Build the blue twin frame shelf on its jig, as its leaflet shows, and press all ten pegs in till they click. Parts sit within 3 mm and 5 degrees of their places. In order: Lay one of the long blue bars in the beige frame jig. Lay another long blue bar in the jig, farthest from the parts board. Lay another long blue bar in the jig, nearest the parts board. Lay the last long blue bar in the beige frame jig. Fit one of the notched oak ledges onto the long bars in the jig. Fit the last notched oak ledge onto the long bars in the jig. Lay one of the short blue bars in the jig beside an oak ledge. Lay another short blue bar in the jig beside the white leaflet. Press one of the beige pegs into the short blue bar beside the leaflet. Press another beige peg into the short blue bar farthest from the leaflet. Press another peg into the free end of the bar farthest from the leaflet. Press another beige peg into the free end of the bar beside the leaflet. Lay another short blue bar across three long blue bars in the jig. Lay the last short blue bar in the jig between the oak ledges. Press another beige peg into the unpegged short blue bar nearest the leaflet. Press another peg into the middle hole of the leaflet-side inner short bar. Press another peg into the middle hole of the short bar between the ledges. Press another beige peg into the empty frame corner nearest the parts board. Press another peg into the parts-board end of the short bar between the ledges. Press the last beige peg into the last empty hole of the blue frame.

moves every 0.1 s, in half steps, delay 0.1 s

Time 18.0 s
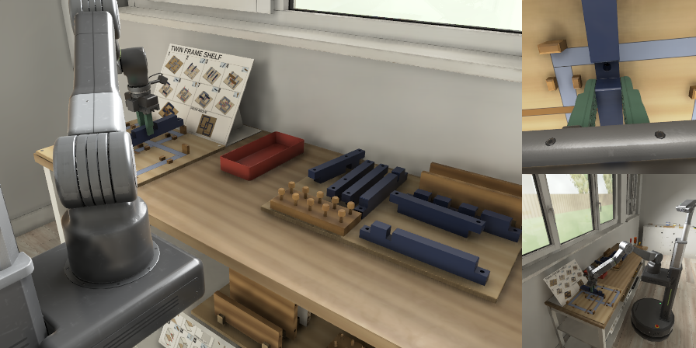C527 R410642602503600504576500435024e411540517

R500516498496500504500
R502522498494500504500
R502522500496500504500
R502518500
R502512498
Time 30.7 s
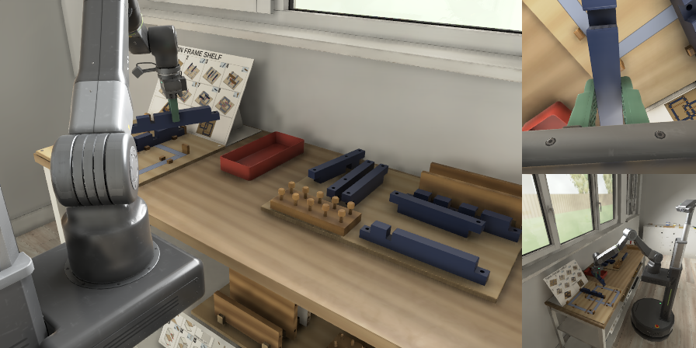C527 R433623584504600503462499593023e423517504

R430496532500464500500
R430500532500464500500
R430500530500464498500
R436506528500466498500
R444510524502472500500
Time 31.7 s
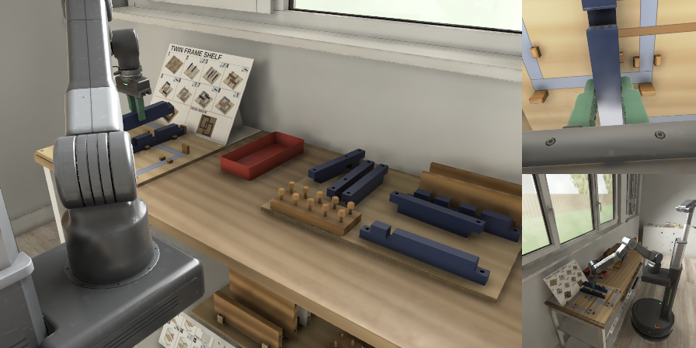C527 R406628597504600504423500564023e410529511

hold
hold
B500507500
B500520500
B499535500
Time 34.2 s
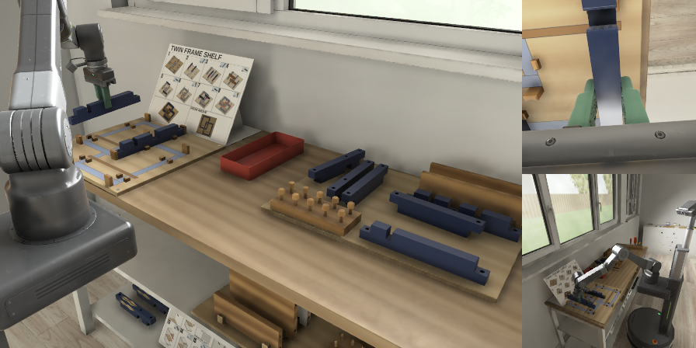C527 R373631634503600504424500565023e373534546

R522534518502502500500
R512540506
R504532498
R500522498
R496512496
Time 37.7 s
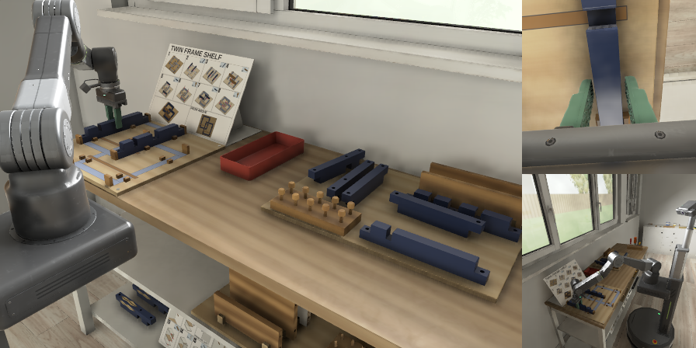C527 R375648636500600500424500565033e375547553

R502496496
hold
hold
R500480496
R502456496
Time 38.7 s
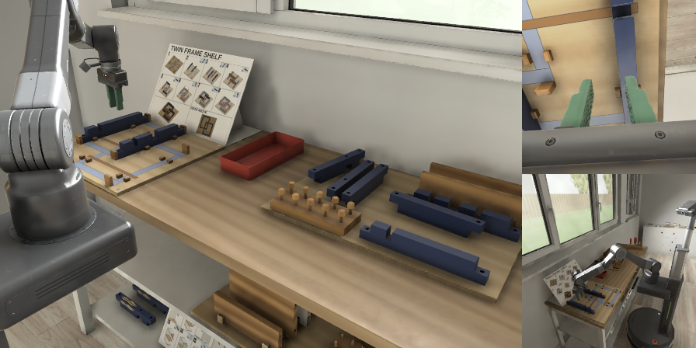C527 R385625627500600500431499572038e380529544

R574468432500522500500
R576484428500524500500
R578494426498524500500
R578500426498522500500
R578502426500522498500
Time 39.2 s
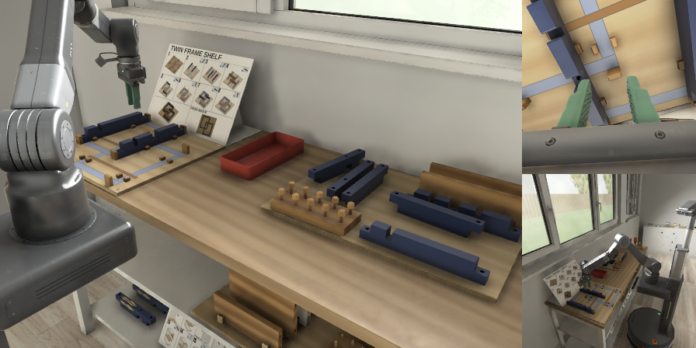C527 R406623608499600500449500586037e391513533

R576502426500524498500
R576502426500524500500
R578504426500524500500
R578504426498522500500
R578504426498522500500
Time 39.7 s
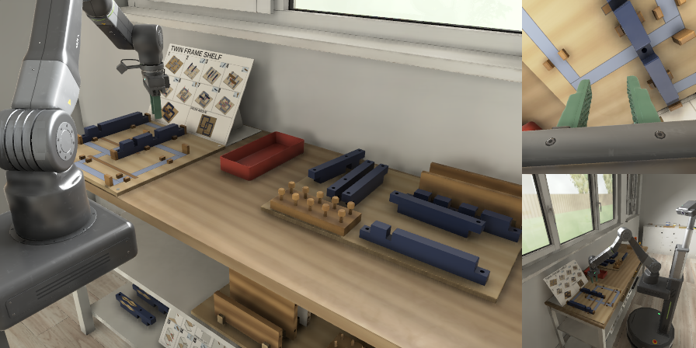C527 R426624590499600500467500594037e402505524

R578504428500524498500
R576502426500524498500
R576502426500524500500
R578504426500524500500
R578504426498522500500
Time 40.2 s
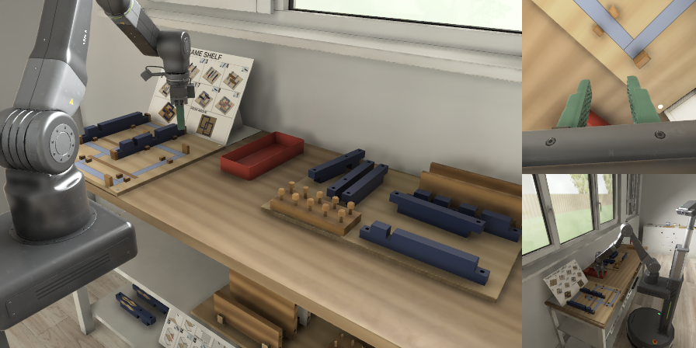C527 R450626569499600500492500600037e414500516

R578504428500522498500
R576504426500524498500
R576504426500524500500
R578504428500522500500
R578504428498522498500
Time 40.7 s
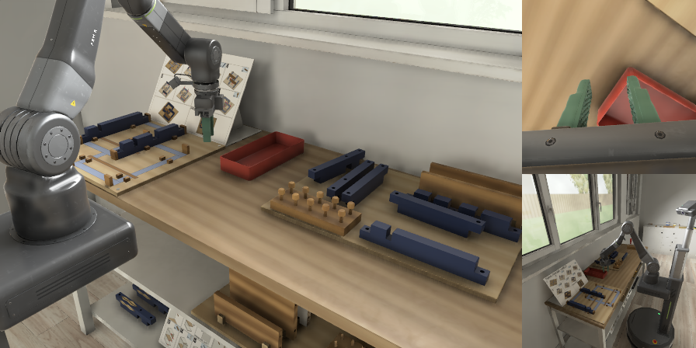C527 R471627549499600501514500599037e426499508

R576504426498524498500
R576504426500524500500
R576504428500524500500
R576504428500524500500
R576504428500522498500
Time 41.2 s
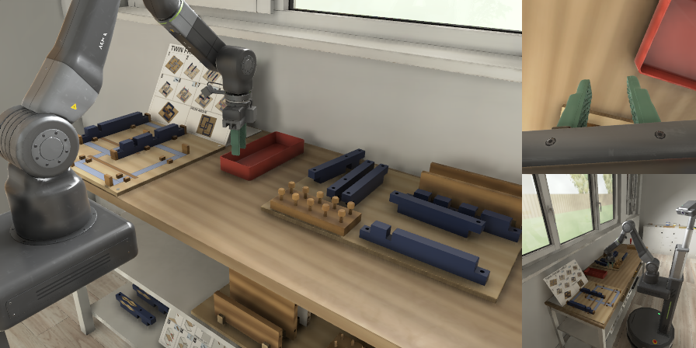C527 R493629529499600501536500593037e439500500

R576504428498522498500
R576504428498524500500
R576508428500524500500
R574510428500522498500
R568512434500520498500
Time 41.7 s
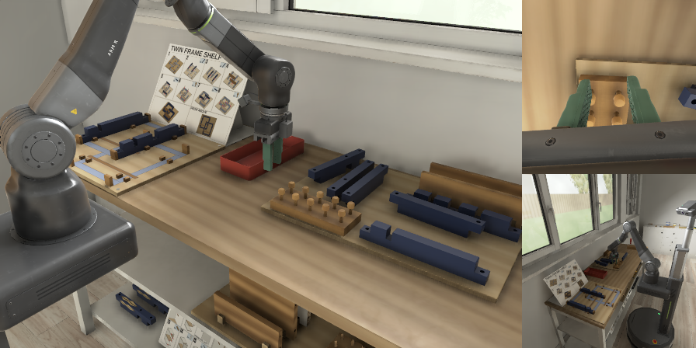C527 R513631512499600500554500584037e453504492

R560516444500518500500
R542520460498514500500
R524520476498508498500
R508512490500504498500
hold
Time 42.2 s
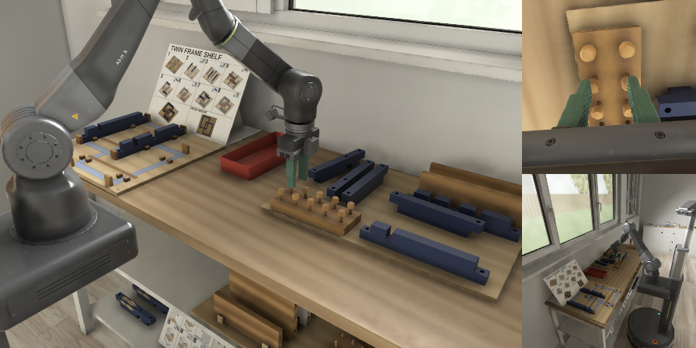C527 R523636502500600500563500578037e461509489

hold
hold
hold
R496498502
hold
R496498502
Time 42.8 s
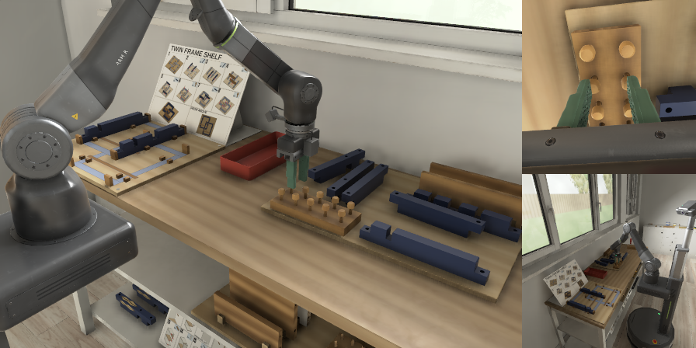C527 R523636503500600500563500578037e461509489

hold
hold
hold
B500498500
B500491500
B500480500
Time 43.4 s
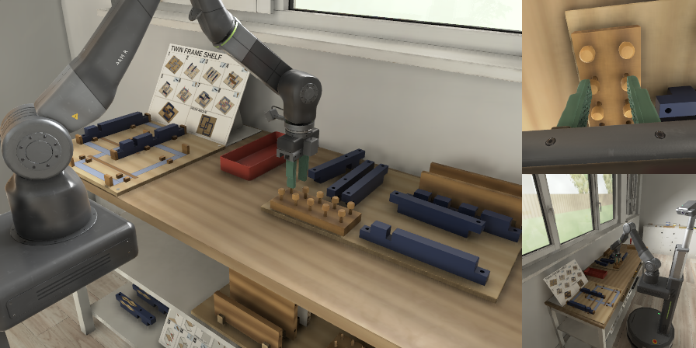C527 R524636502500600500563500578037e462509488

B499468500
B499458500
B499450499
B500443499
B500439500
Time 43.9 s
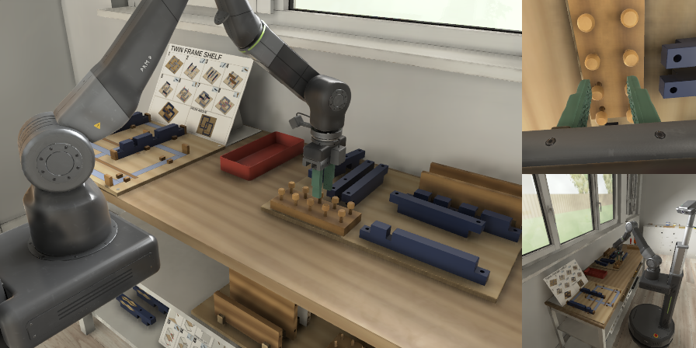C527 R542636486500600500563500578037e480509472

B499436500
B499435499
B499437499
B499440500
B499445500
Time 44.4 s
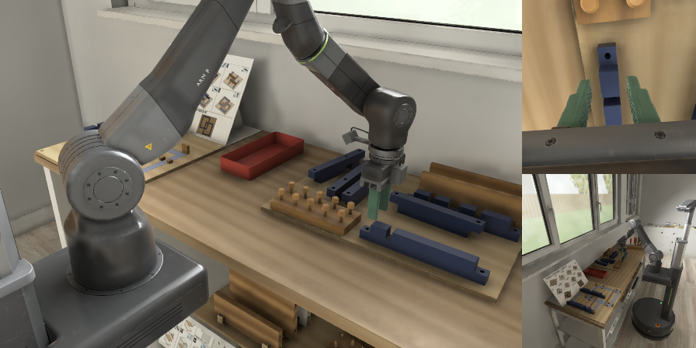C527 R569636463500600500563500577037e507509449

B499452499
B500461499
B500470500
B500481500
B500492500
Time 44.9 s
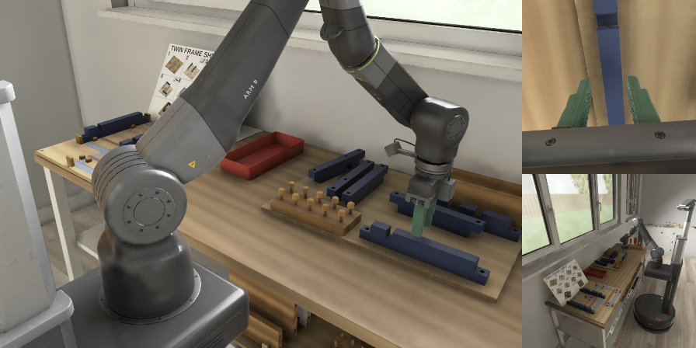C527 R584636449500600500563500577037e522509436

hold
hold
hold
hold
hold
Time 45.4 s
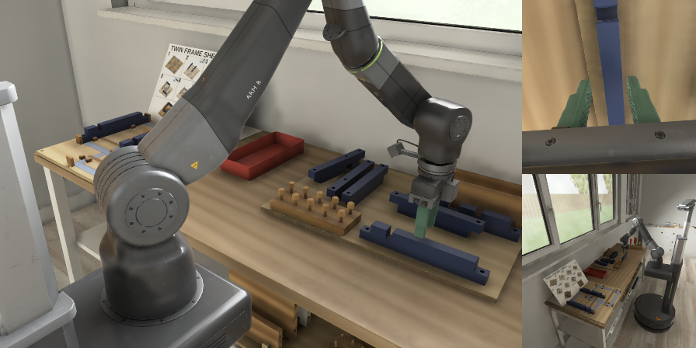C527 R584636449500600500563500577037e522509436

hold
R500514502
R502530506500498500500
R502540506
R498542502
R496536500
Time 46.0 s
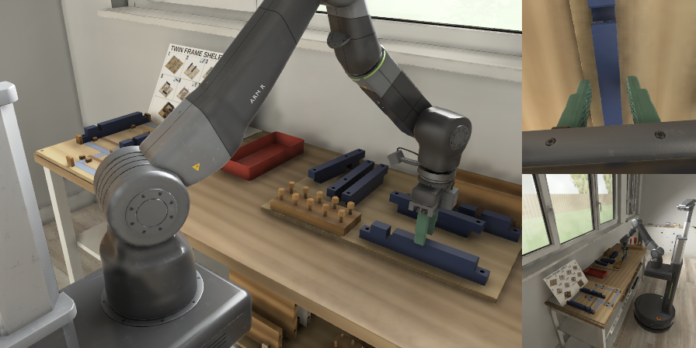C527 R585643450499600500563500578037e526514438

R498526500
R498514500
hold
hold
R498498500500500500462
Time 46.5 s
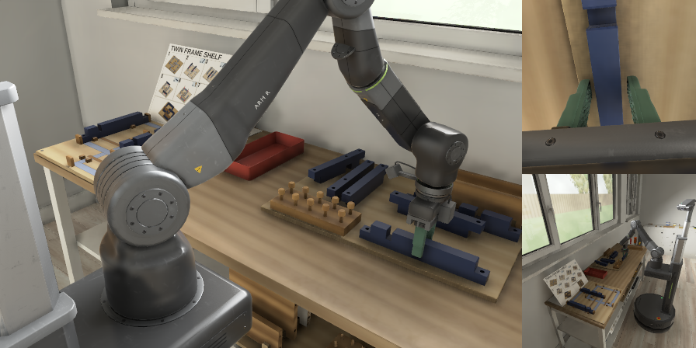C527 R584648450500600500563500578037e528516439

R498498500
hold
hold
hold
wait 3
R496476500
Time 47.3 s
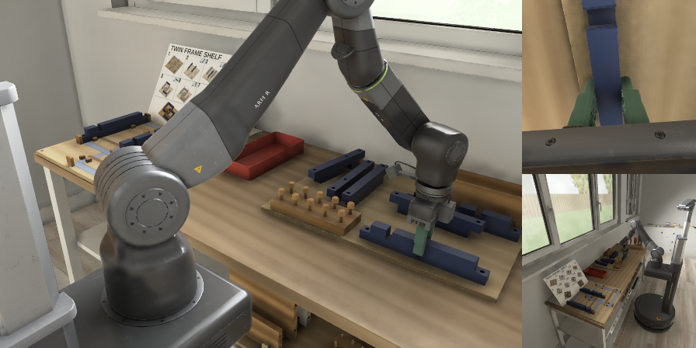C527 R584648450499600500563500578023e528517439

R492452504500498498500
R476428514500494498500
R458418526500490500500
R440424542500484500500
R424444552500480500500
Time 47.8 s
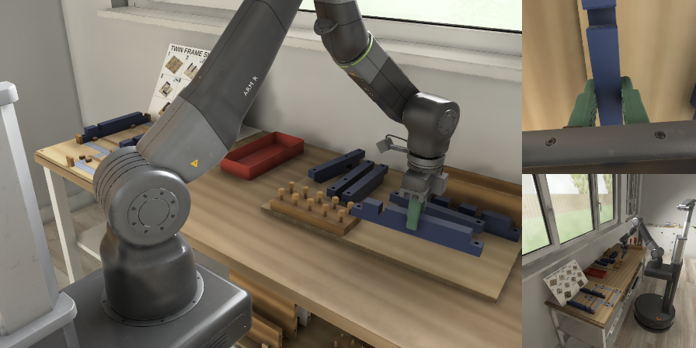C527 R574629457500600500555500584023e515504438

R414464558500478500500
R410478560500476500500
R408488562500474500500
R408494562500474498500
R408496562502476498500
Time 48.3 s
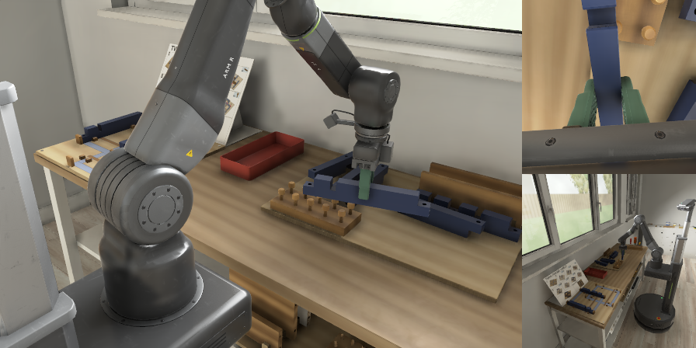C527 R549625474502600500533499594023e497497443

R408496562502476500500
R410498560500476500500
R410498562500476500500
R408498562502476500500
R408496562502476500500
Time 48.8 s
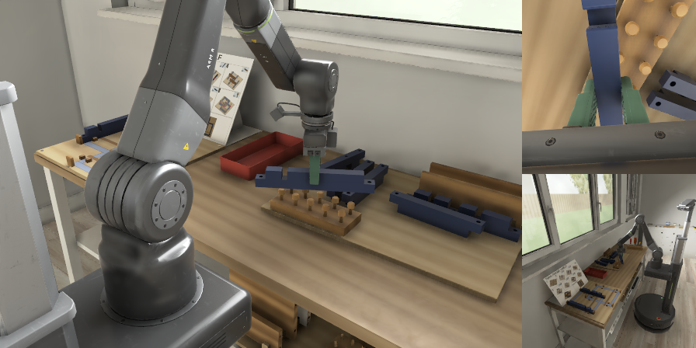C527 R524625491503600501511499599023e483494449

R410496562500474500500
R410498562500474500500
R408498562502476500500
R408498560502476500500
R410498560500476500500
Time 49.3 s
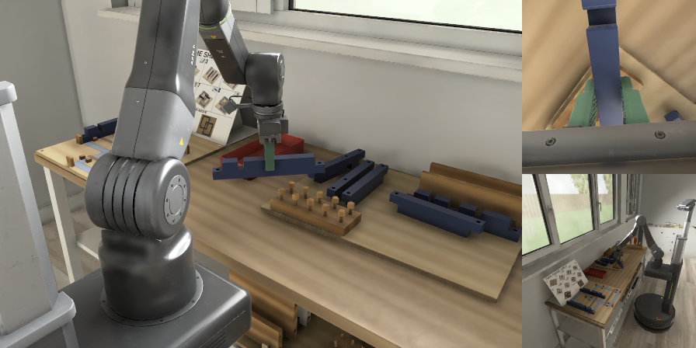C527 R498625508503600501487499599023e469494455

R410498562500476500500
R410496562502476500500
R410496562502476500500
R410496562500474500500
R410498562500474500500
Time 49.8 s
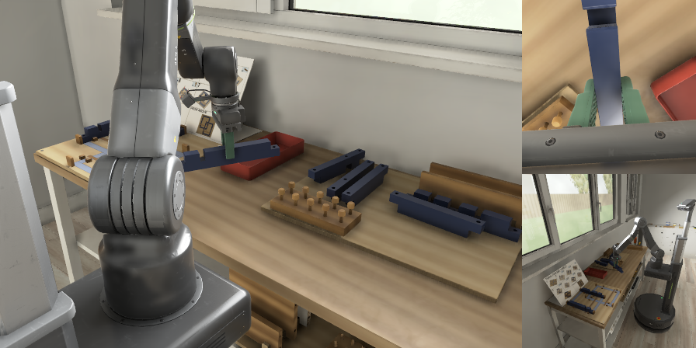C527 R476625524504600502466499594023e456498462

R412498562502476500500
R412496560502476500500
R410496560500476500500
R410498560500476500500
R410498560502476500500
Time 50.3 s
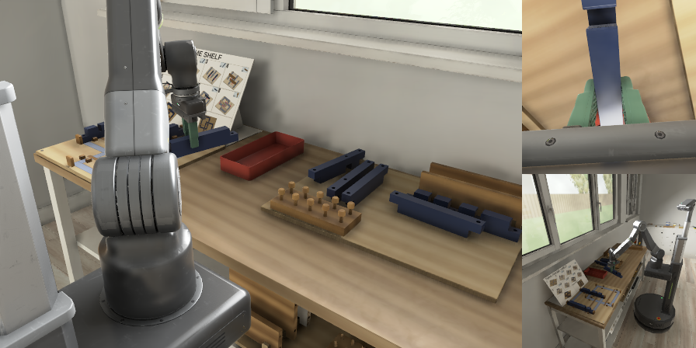C527 R448625543504600503443500582023e444504470

R412500560502476500500
R412506560500474500500
R414516558500476500500
R422528552502480500500
R434540542502482500500
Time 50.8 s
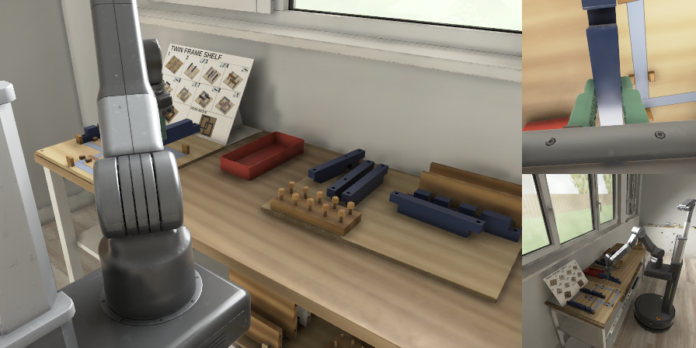C527 R426629557504600504428500569023e431517480

R458542526502488500500
R482536512
R496520502
R500504498500498500500
hold
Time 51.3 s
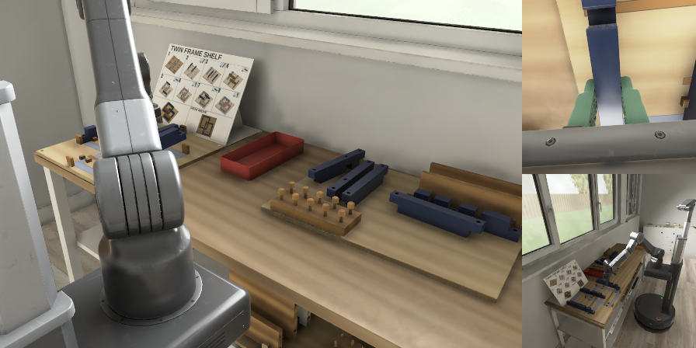C527 R420637562504600504423500564023e427524484

hold
hold
hold
R502498496
R504496496
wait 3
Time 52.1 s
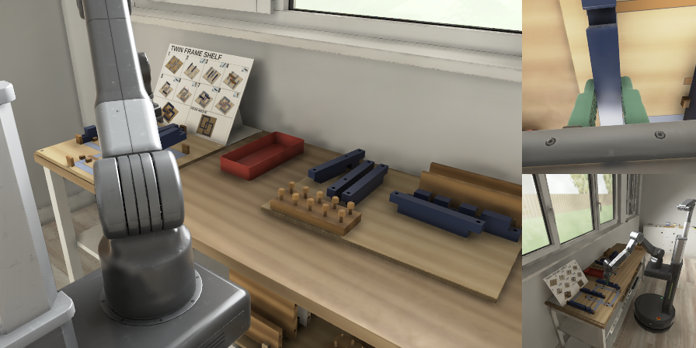C527 R421637561504600504423500564023e427523484

R498500500500502502500
R496504500
R498510500
R498514498
R498512496
R496508494
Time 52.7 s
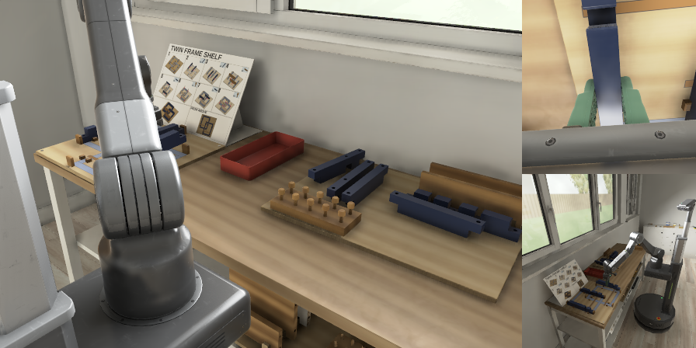C527 R420640562503600504424500565023e426525486

R496502492
R496502492
R496506492498500502500
R498514494496500504500
R500520494494500504500
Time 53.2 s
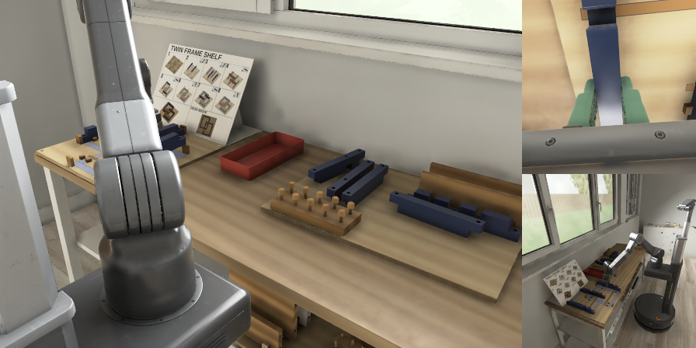C527 R420642561501600503424499565024e427527486

R500522496494500504500
R500522498
R500520496
R500516496
R498508496
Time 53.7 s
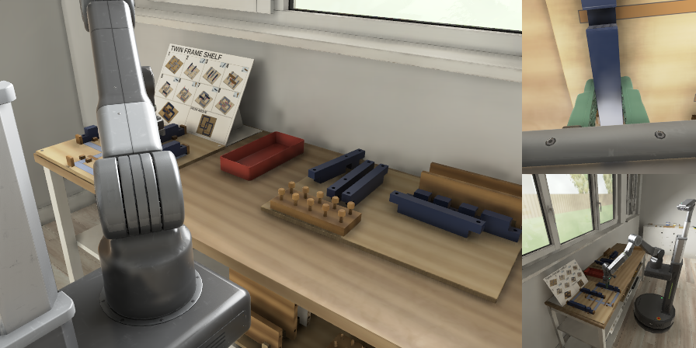C527 R420648562500600500424500565024e427531489

R498502496
hold
hold
R500496498500500500500
hold
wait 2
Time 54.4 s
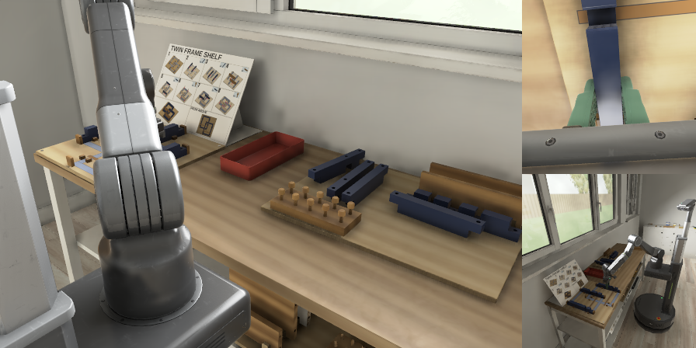C527 R420648562500600500424500565023e426531489

R500498498500500500510
hold
hold
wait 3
R500480496500500502500
R502456496
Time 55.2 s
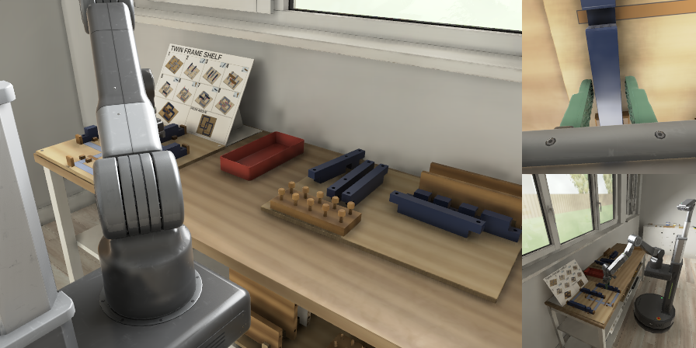C527 R420647562500600500424500565033e427530489

R512428492500502500500
R524412488500506500504
R548416480500512500500
R570432470500516500500
R586452464500518500500
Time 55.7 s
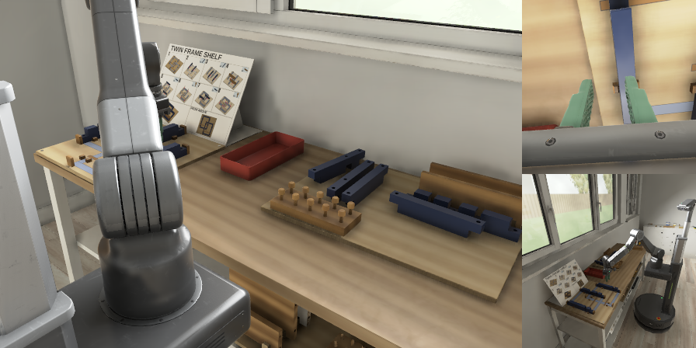C527 R430627558499600500429500571037e434516480

R596470462500520500500
R600486460498522500500
R600496458500522500500
R600502458500522500500
R600504458500522498500
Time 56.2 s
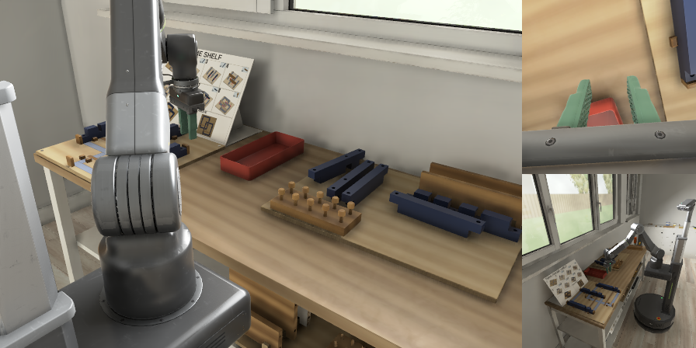C527 R460623546499600500447499585037e449507474

R600504458500522498500
R598504458500522500500
R600504458498524500500
R600504460498524498500
R600504460500522498500
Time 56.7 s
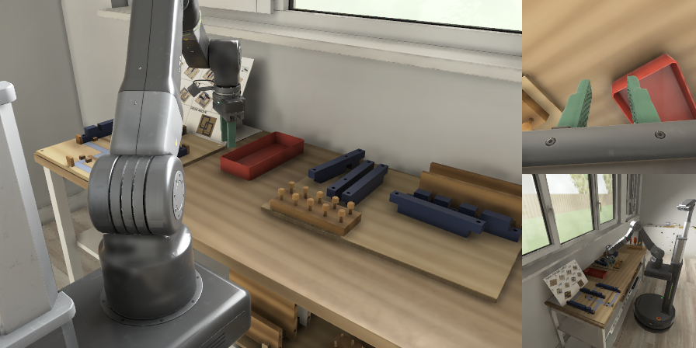C527 R488625536499600500467500594037e462505471

R600504458500522500500
R600504458500522500500
R598504458500522498500
R598504458500522498500
R600504458500522500500
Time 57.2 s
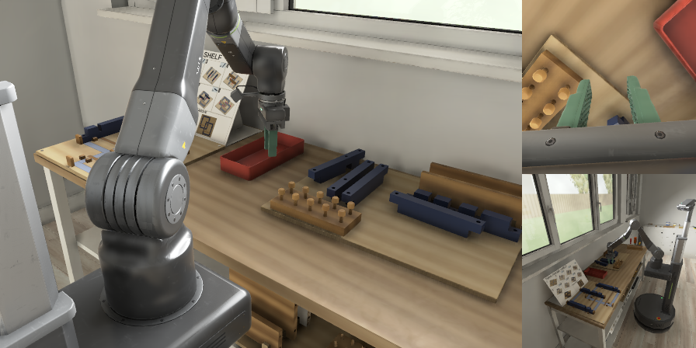C527 R516627525499600500488500599037e477505468

R600504460500522500500
R600504460500522498500
R600504458500522498500
R598504458500522500500
R598504458500522500500
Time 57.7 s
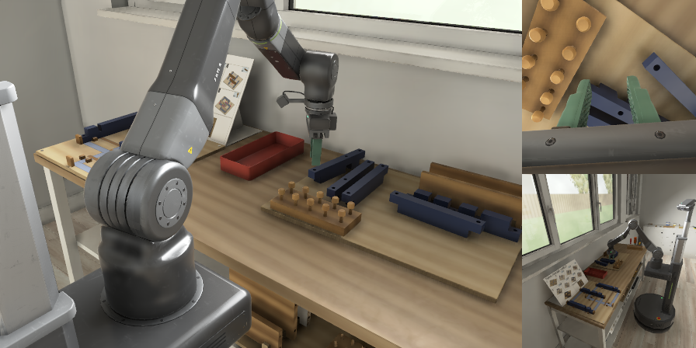C527 R543628515499600500509500600037e493508465

R600506460500522498500
R600504460500522498500
R598504458500522500500
R598504460500524500500
R598506460500524498500
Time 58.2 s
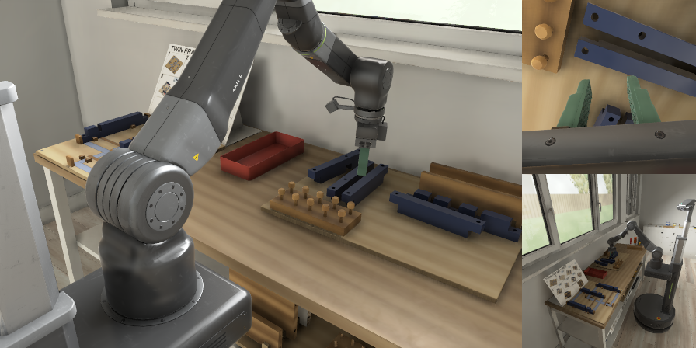C527 R569630505499600500529500596037e509515462

R598504460500522498500
R598504460500522500500
R598506460500522500500
R598506460498522498500
R598506460498522498500
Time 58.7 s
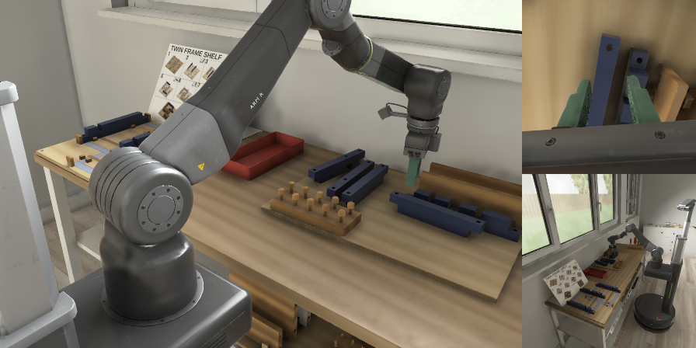C527 R599632493499600500550501586037e525527458

R596510460500522500500
R588514462500520500500
R578518468500518498500
R556520478500514498500
R532520486500508498500
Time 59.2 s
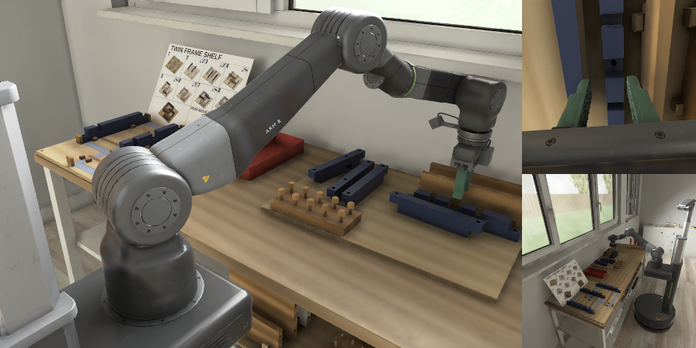C527 R620636486499600500563501577037e539544454

R512510494
hold
R496498500
hold
hold
hold
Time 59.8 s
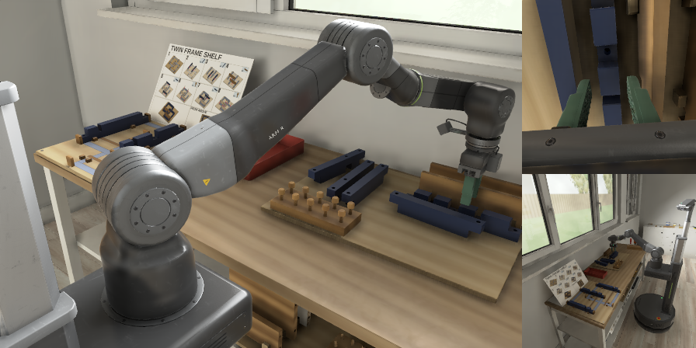C527 R621638485500600500564500577037e540546454

R496498502
R494498502
hold
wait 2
R498510500
R498524500502500500500
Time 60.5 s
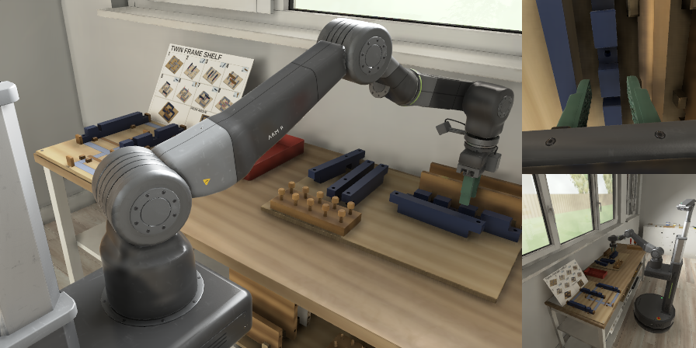C527 R621640485500600500564500577037e540546454

R498534500
R498534500
R496528500
R498520500
R498512500
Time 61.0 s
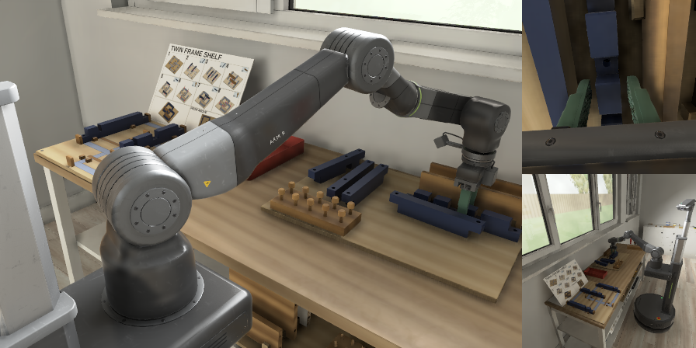C527 R621648485499600501564500577037e542550455

hold
hold
R496496498500500500462
hold
R498498500
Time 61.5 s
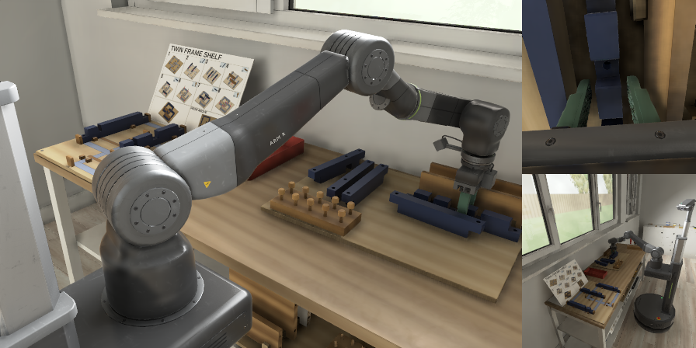C527 R621648485499600501564500577037e542551455

hold
hold
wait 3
R498476500
R496452500
R484426504500498498500
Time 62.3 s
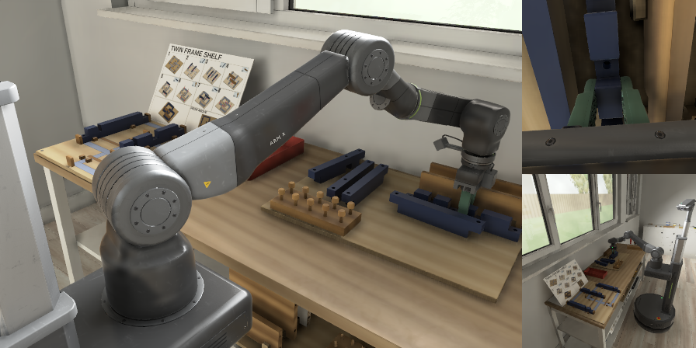C527 R621643485499600500564500577023e541548455

R470412512500494500500
R446414522500490500500
R426432530500486500500
R412452536500482500500
R406470538500480500500
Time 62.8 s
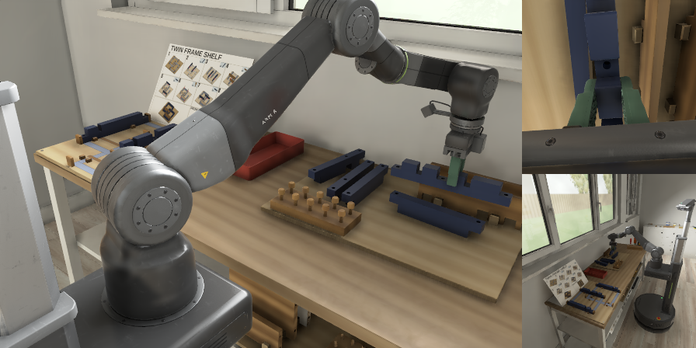C527 R608625491500600501557499582023e528528455

R402484540500478500500
R400490542500478500500
R400496542500478500500
R400498540500480498500
R400500540500480498500
